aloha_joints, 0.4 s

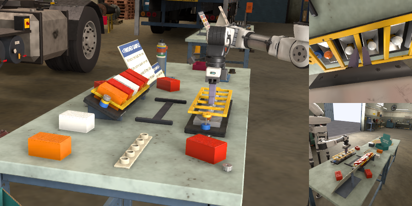R joints 44 93 -82 133 -83 94 90, 562 135 72, 1 -1 -100, -1 -100 1, 12. Torso joints 623. Base. Camera 464 1582 427, 20 -95 -25, -98 -21 4
[0.761, 1.617, -1.430, 2.321, -1.446, 1.647, 1.573, 0.11, 0.623, 0.000, 0.000, 0.000]

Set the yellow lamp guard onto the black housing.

[0.761, 1.598, -1.481, 2.328, -1.494, 1.624, 1.575, 0.07, 0.623, 0.000, 0.000, 0.000]
